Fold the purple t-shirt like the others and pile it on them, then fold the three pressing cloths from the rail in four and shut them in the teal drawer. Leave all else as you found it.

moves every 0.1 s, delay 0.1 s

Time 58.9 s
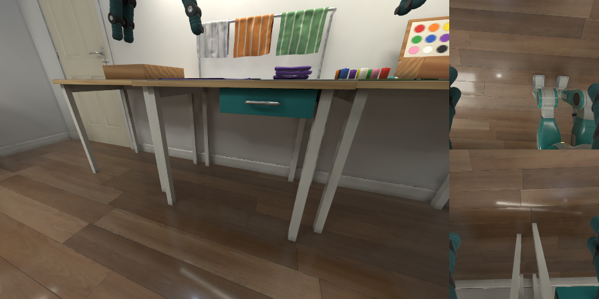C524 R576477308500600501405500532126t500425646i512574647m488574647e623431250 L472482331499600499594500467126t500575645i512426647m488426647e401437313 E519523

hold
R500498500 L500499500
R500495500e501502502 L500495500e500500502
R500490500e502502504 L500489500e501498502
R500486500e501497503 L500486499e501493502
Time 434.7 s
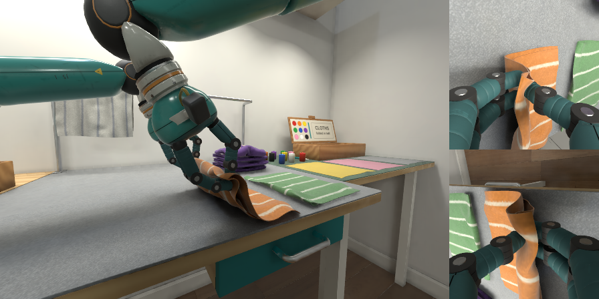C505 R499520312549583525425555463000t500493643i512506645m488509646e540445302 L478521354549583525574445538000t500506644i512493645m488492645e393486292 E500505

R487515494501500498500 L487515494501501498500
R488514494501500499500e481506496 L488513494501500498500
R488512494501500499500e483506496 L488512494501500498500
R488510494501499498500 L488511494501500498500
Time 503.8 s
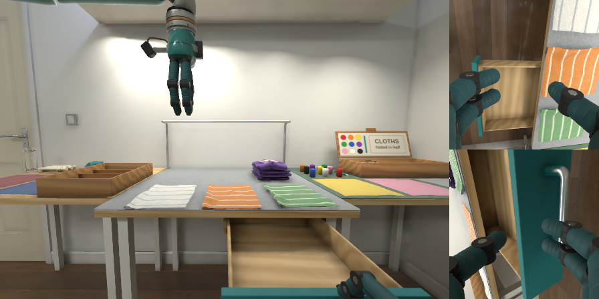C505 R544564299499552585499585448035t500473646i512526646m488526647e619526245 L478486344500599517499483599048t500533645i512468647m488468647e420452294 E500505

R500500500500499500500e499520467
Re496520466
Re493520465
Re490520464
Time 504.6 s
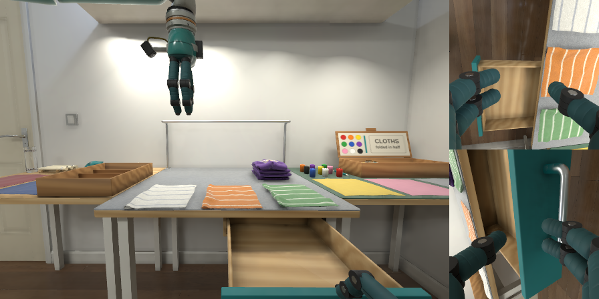C505 R544564299499553585499585447036t500473646i512526646m488526647e611542217 L478486344500599517499483599048t500533645i512468647m488468647e420452294 E500505

R495482508491501500500e486508522 L494521504498501500500
R492479511489500500500e474515524 L493524505497501500500
R490478513488500500500e452527513 L494523504497500500500
R489477514486500500500e446524527 L493527504497500500500
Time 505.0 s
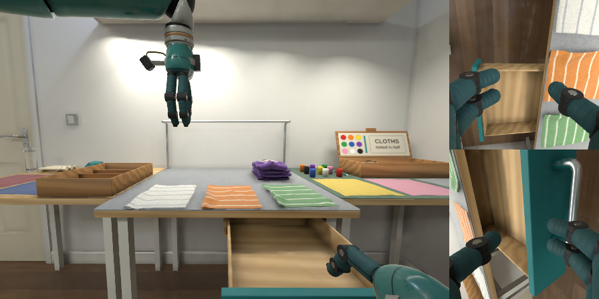C505 R541556303499564577499577436047t500467646i512531646m488532647e598550224 L476495345500599514500486599048t500533645i512468647m488468647e418457295 E500505

R488476516486500499500e457509547 L493523504497501500500
R491483513489500499500 L494518504
R494490509493500500500 L498510502
R495493507495500500500 L499507500499500500500
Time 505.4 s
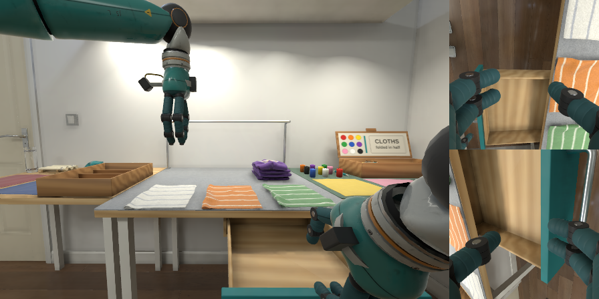C505 R537548308499577564499564423047t500467646i512532646m488532647e585551240 L473504347500599510500490599048t500533645i512468647m488468647e417461295 E500505

R495492507495500499500 L498506500
R492491508496499500500e494492525 L498507502
R484488510498496501500e525467547 L498507502499500500500
R489491508497498500500e556434566 L498507501
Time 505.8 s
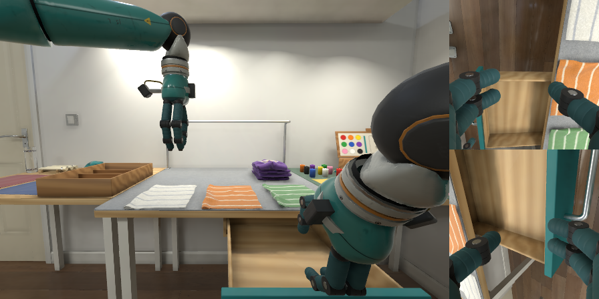C505 R533545311498580559500559419047t500467646i512532646m488532647e586545254 L473506347500600509500491600048t500533645i512468647m488468647e417463295 E500505

R499492512490503499500e547420566 L498510502499500500500
R494485522483504499500e512431559 L495518503498500500500
R480476533480502500500e485440554 L494521504498500499500
R473474537480500500500e474444547 L493522504498500499500
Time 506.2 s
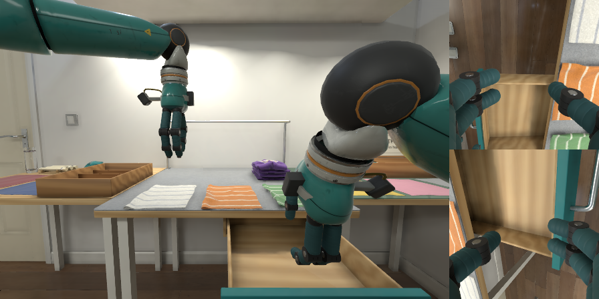C505 R529539319500589546500546411047t500467646i512532646m488532647e594515280 L471512348500600506500494600048t500533645i512468647m488468647e416467295 E500505

R471474538482499500500e471443540 L495518504498500500500
R471478538483500501500e468445533 L496517502498500500500
R473481537484500501500e466448525 L497513502498500500500
R474483536486500500500e462452519 L496510502498500500500
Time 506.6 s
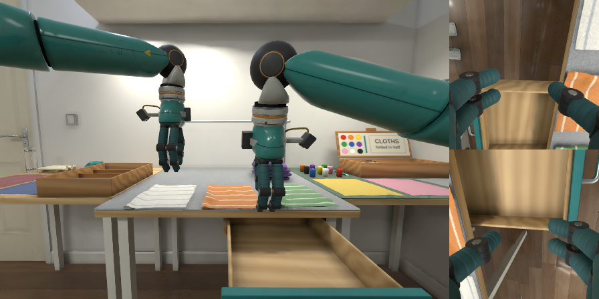C505 R517529335500598520500520402047t500467646i512532646m488532647e580491295 L469520349500600503500497600048t500533645i512468647m488468647e416470296 E500505

R476485534488500500500e457465513 L497509502
R478488531490500501500e453477509 L498508501499500500500
R482491524492500500500 L499504501499500500500
R492496512
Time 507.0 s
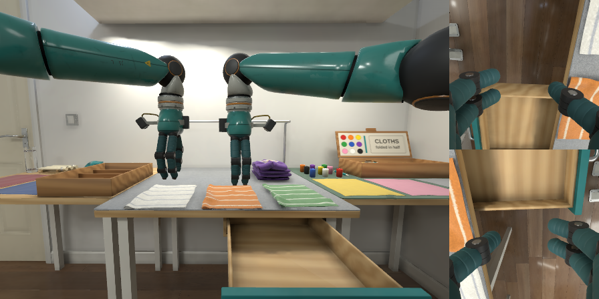C505 R506523348500600502500502400047t500467646i512532646m488532647e560479299 L468524350500600501500499600048t500533645i512468647m488468647e416472296 E500505

hold
R502501501
hold
hold
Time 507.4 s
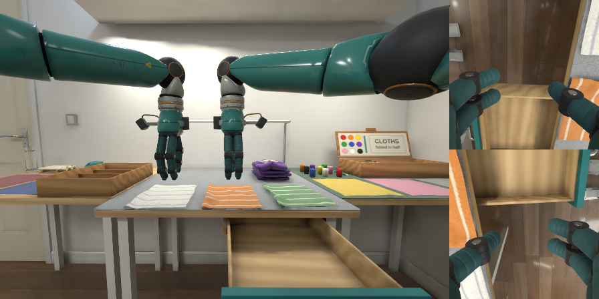C505 R505523350500600500500500400047t500467646i512532646m488532647e559478300 L468524350500600501500499600048t500533645i512468647m488468647e416472296 E500505

hold
L500500500
B505499500
B516496500
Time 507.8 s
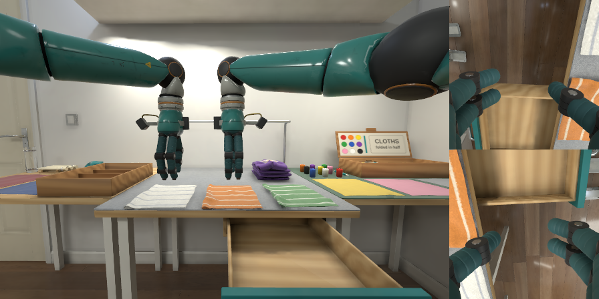C505 R505523350500600500500500400047t500467646i512532646m488532647e559478300 L468524350500600501500499600048t500533645i512468647m488468647e416472297 E500505

B529492500
R501503504 B540488501
B549485501
B556483501
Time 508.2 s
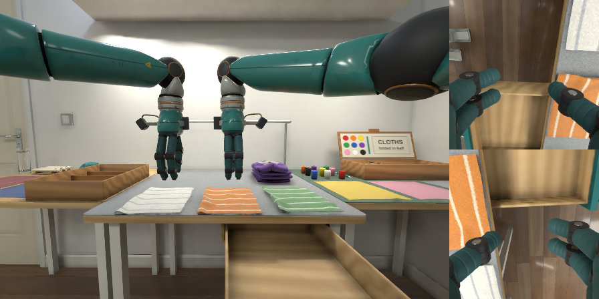C505 R505523350500600500500500400047t500467646i512532646m488532647e560478303 L468524350501600501500499600048t500533645i512468647m488468647e417472299 E500505

B560482500
B560483500
B557483501
B552485501
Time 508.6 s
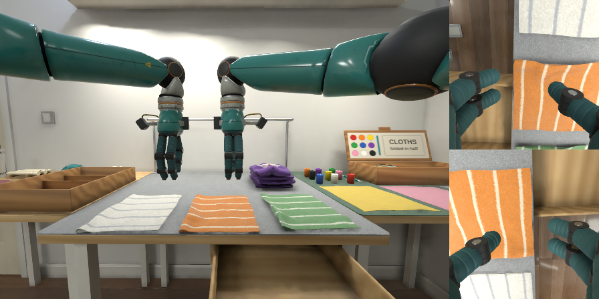C505 R505523350500600500500500400047t500467646i512532646m488532647e560478302 L468524350500600501500499600048t500533645i512468647m488468647e417472299 E500505

B543487501
B532491500
B521494500
hold
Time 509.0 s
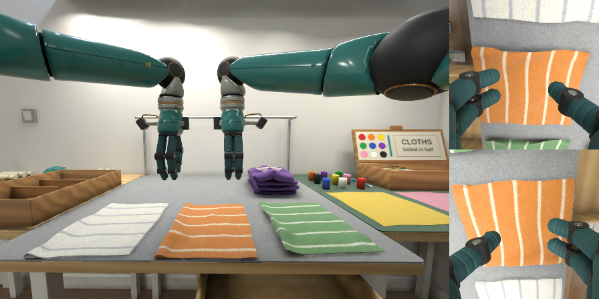C505 R505523350500600500500500400047t500467646i512532646m488532647e559478300 L468524350500600500500500600048t500533645i512468647m488468647e416472296 E500505

hold
hold
hold
hold
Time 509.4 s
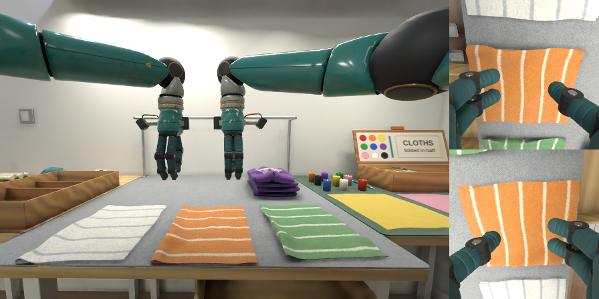C505 R505523350500600500500500400047t500467646i512532646m488532647e559478300 L468524350500600501501499600048t500533645i512468647m488468647e416472296 E500505

hold
hold
hold
hold
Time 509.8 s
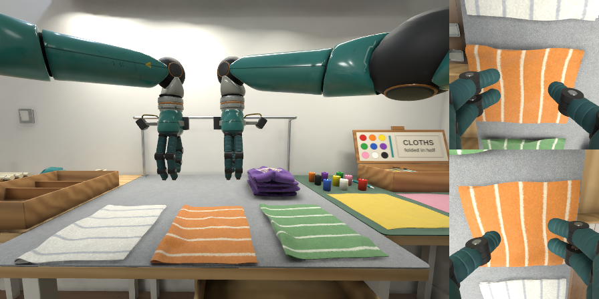C505 R505523350500600500500500400047t500467646i512532646m488532647e559478300 L468524350500600501500499600048t500533645i512468647m488468647e416472296 E500505

hold
E500509
E500533
E500564
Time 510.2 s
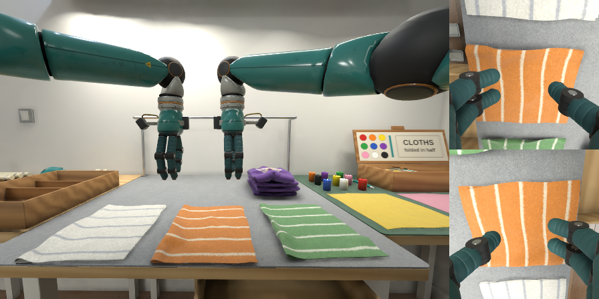C506 R505522350500600500500500400047t500467646i512532646m488532647e559478299 L468524350500600501500499600048t500533645i512468647m488468647e416471296 E500506

E500590
E500599
E500586
E500556
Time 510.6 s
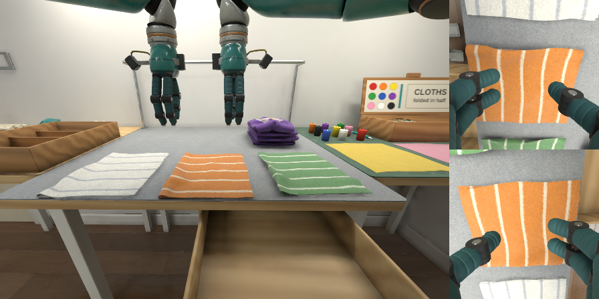C527 R506514349500600500500500400047t500467646i512532646m488532647e559469299 L468515350500600501501499600048t500533645i512468647m488468647e416463296 E500527

hold
hold
hold
hold
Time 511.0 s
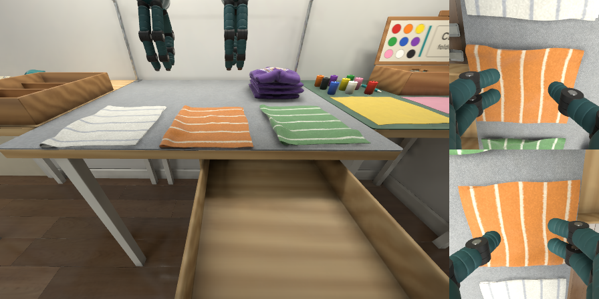C535 R506510350500600500500500400047t500467646i512532646m488532647e559466300 L468512350500600501501499600048t500533645i512468647m488468647e417459297 E500535

hold
hold
R501509501 L501509500
R502519501 L502519500
R503526502 L503526501
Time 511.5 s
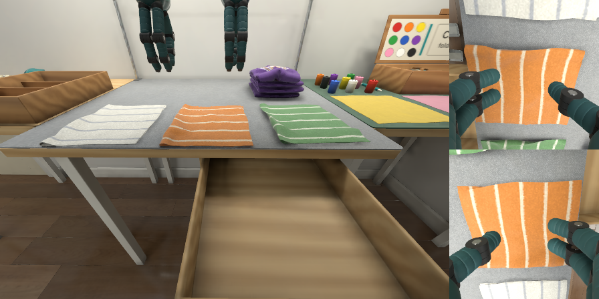C535 R506514350500600500500500400047t500467646i512532646m488532647e559468300 L469516351500600501501499600048t500533645i512468647m488468647e417461297 E500535

R504529503 L503528501
R504532503 L503532501
R504535502500501501500 L503534501
R504534502 L504533501
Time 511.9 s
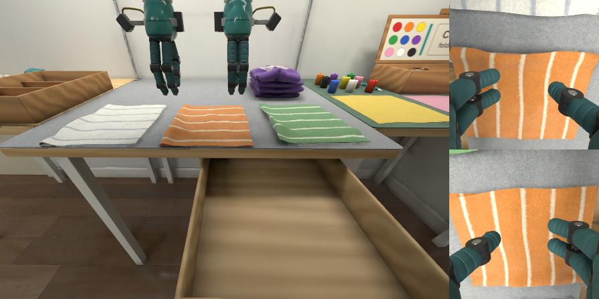C535 R508528352500600500499500400047t500467646i512532646m488532647e560475299 L470529351500600500501500600048t500533645i512468647m488468647e418468297 E500535

R504531503 L504530501500501500500
R503526502 L503526500
R502522501 L502522500
R502512501 L501513500
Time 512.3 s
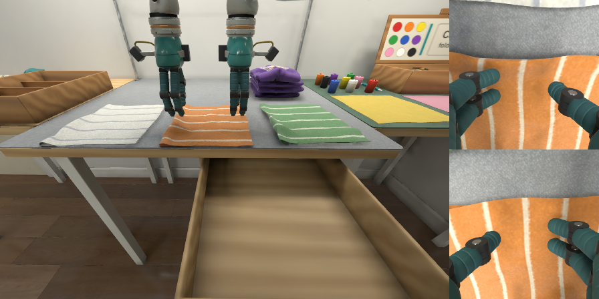C535 R509540352500600500499500400047t500467646i512532646m488532647e560481297 L471541351500600500502500600048t500533645i512468647m488468647e420474297 E500535

R501503501
hold
hold
R501504499 L500503500
R501507499 L500506499
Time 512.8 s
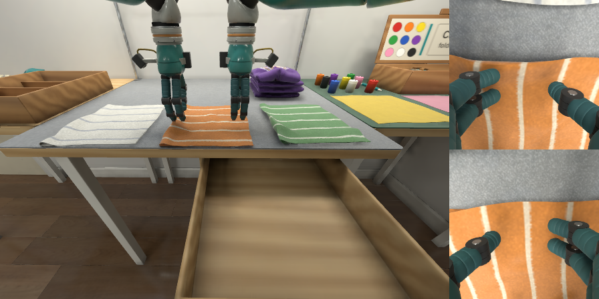C535 R509541353500600500499500400047t500467646i512532646m488532647e560482297 L471542351500600500502500600048t500533645i512468647m488468647e420475297 E500535

R502508499 L500508499
R501507499 L500508499
R501505499
hold
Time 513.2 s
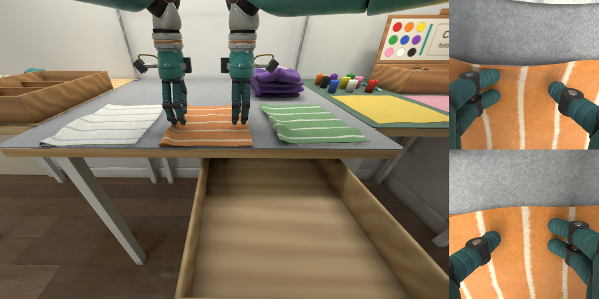C535 R510544352500600500499500400047t500467646i512532646m488532647e561484297 L471545350500600500502500600048t500533645i512468647m488468647e420476296 E500535

hold
R500501500 L500501500
R500502500 L500503500
hold
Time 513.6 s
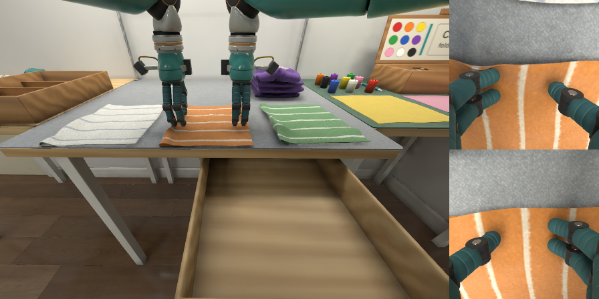C535 R510545352500600500499500400047t500467646i512532646m488532647e561484297 L471546350500600500502500600048t500533645i512468647m488468647e421476296 E500535

hold
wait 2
R500501500 L500501500
R500502500 L500502500
R500502500
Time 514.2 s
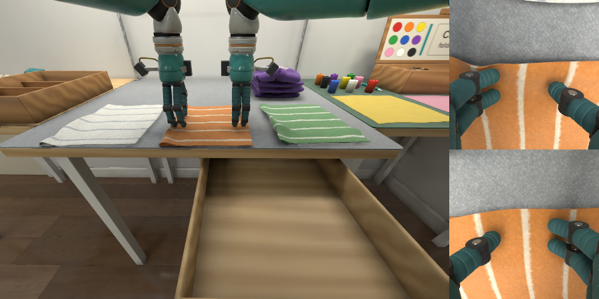C535 R510545352500600500499500400047t500467646i512532646m488532647e561484297 L471546350500600500502500600048t500533645i512468647m488468647e421477296 E500535

hold
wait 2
R500502500 L500503501
R500503500 L500504501
hold
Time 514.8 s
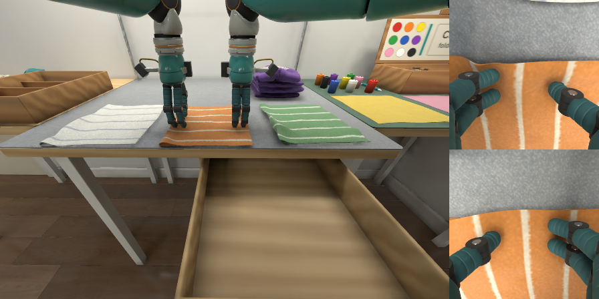C535 R510546352500600500499500400047t500467646i512531646m488532647e561484297 L471547351500600500502500600048t500533645i512468646m488468647e421477297 E500535

Ri500501501 L500502500500500500500i500501500
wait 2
Rt500505500i500497501m500496500 Lt500496500i500504500m500504500
Ri500495500m500495500 Lt500495500i500505500m500505500
Rt500505500m500495500
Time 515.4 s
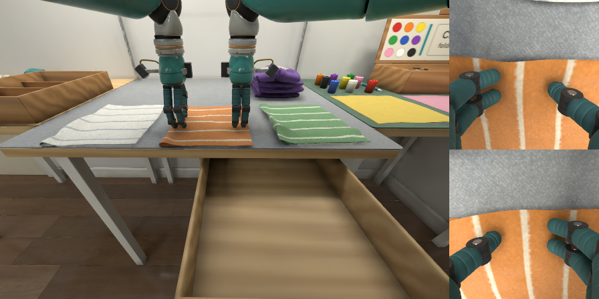C535 R510546352500600500499500400042t500470646i512530647m488529647e561484297 L471547350500600500502500600044t500531645i512469646m488470646e421477297 E500535

Rt500505500i500495500m500495500 Lt500495500i500504500m500505500
Rt500505500i500495500m500495500 Lt500495500i500504500
Rt500506500i500495500m500495500 Lt500495500i500504500m500505500
Rt500506500i500495500m500495500 Lt500495500i500504500
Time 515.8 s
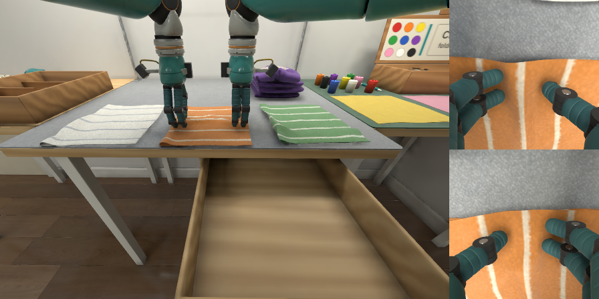C535 R510546352500600500499500400033t500476646i512528647m488525647e561484297 L472547350500600500502500600035t500526645i512472646m488473646e421477297 E500535

Rt500506500i500495500m500494500 Lt500495500i500504500m500505500
Rt500506500i500495500m500494500 Lt500495500i500504500
Rt500506500i500495500m500494500 Lt500495500i500504500m500505500
Rt500506500i500495500m500494500 Lt500495500i500499500m500505500
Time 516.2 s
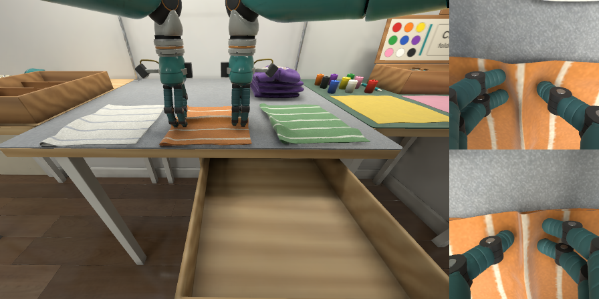C535 R510546352500600500499500400022t500483646i512525647m488520647e561484297 L472547350500600500502500600027t500520645i512474646m488477646e421477297 E500535

Rt500506500i500495500m500494500 Lt500495500
Rt500506500i500495500m500493500 Lt500495500m500505500
Rt500506500i500495500m500493499 Lt500495500m500505500
Rt500506500i500495500m500493499 L499502501t500495500m500506500
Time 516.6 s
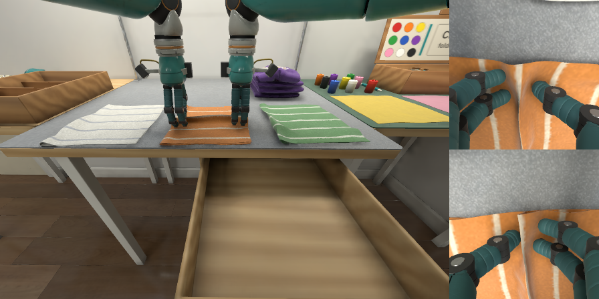C535 R510546352500600500499500400011t500490646i512521647m488515647e561484297 L472547350500600500502500600021t500515646i512474646m488479647e421477297 E500535

Rt500506500i500495500m500493499 Lt500495500m500506500
Rt500506500i500495500m500494500 Lt500495500m500506500
Rt500506500i500494500m500494500 Lt500494499m500502499
Rm500493499 Lt500494499m500501499
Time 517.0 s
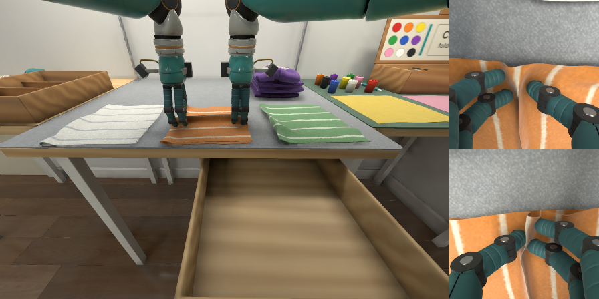C535 R510546352500600500499500400002t500495646i512518647m488511648e561484297 L472547350500600500502500600015t500510646i512473646m488482647e421477297 E500535

Ri500493499m500495499 Lt500495500
Rt500506497i500495498m500494497 Lt500496500
Rt500513493i500490496m500489495 Lt500496500m500501500
Rt500518490i500486495m500485493 Lt500499499
Rt500518490i500486495m500483493 Lt500494497i500505499m500506498
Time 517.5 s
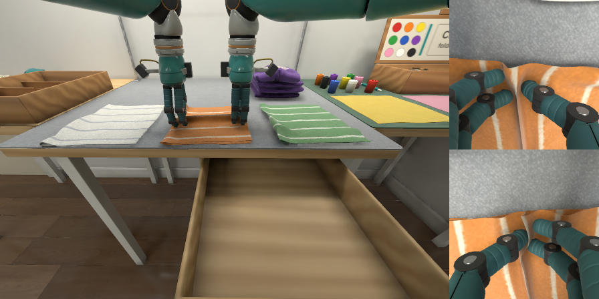C535 R510546352499600500499500400000t500497646i512516647m488510647e561484297 L472547351500600500502500600011t500505646i512473646m488481647e421477297 E500535

Rm500484493 Lt500488494i500510498m500511497
Lt500485492i500513497m500514495
L499501501m500512496
Li500509498m500512496
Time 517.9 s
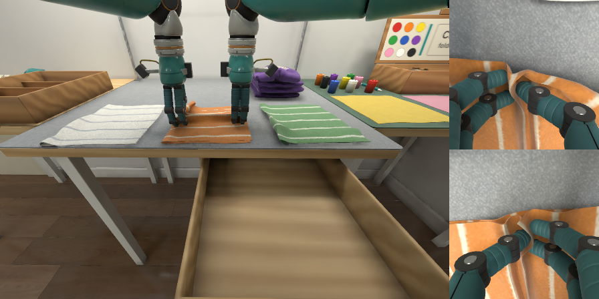C535 R510546352499600500499500400000t500498646i512514646m488510647e561484297 L472547350501600500502500600001t500499643i512478645m488484646e421477297 E500535

hold
hold
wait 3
R501499501 L499498501
R501496501 L499494501
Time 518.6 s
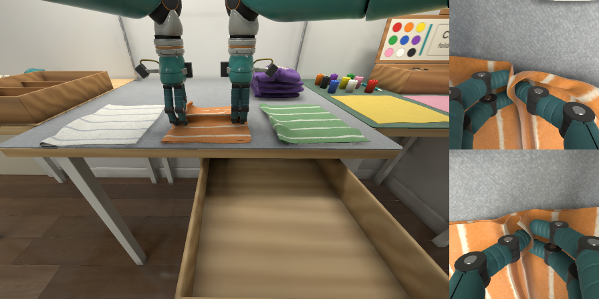C535 R510545352499600500499500400000t500498646i512514646m488510647e561484297 L472547350500600500502500600000t500499643i512480645m488484646e421477297 E500535

R501492501 L499491501
R501488500 L499489500t500490495
R501487500 L499488500m500512496
R501488500 L499488500
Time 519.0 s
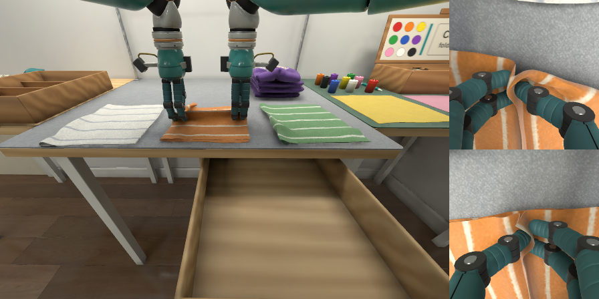C535 R510541352500600500499500400000t500498646i512513646m488510647e561482297 L471542350500600500502500600000t500499643i512481645m488484646e420475297 E500535

R501490500 L499490500t500489494i500507498
R501492500 L499492500
hold
L499499500
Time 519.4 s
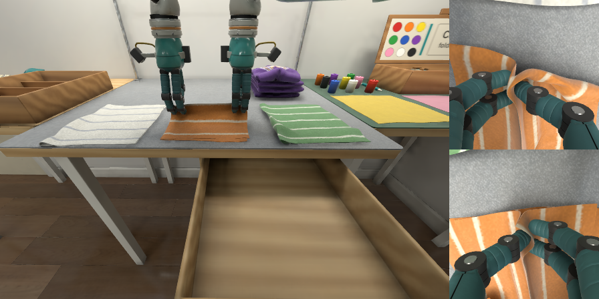C535 R510537352499600500499500400000t500498646i512513646m488510647e562481298 L472538351500600500502500600000t500499643i512481645m488484646e420473297 E500535

R500501500
hold
L499501500
R501503500 L499503500
R501506500 L499505500
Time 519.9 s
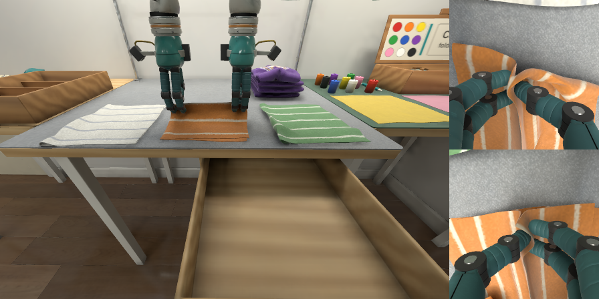C535 R510538352500600500499500400000t500498646i512513646m488510647e562481298 L471538351500600500502500600000t500499643i512481645m488484646e420473297 E500535

R501508500 L500507500
R500509500 L499508500
R500511500 L499508500
R500511500 L499508500
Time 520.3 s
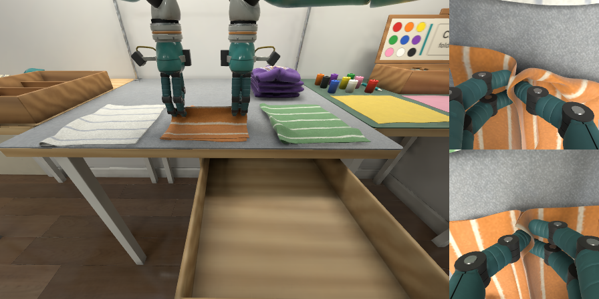C535 R510541352500600500499500400000t500498646i512513646m488510647e561482297 L471541351500600500502500600000t500499643i512481645m488484646e420474297 E500535

R501511500 L500508500m500513495
R501510500 L500508500
R501508500 L500507500
R501507500 L500506500
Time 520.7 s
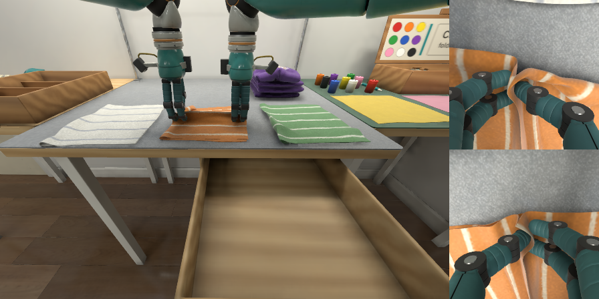C535 R510545352500600500499500400000t500498646i512513646m488510647e561484297 L472544351500600500502500600000t500499643i512481645m488484646e421476297 E500535

R501505500 L499505499m500513496
hold
hold
R501504500
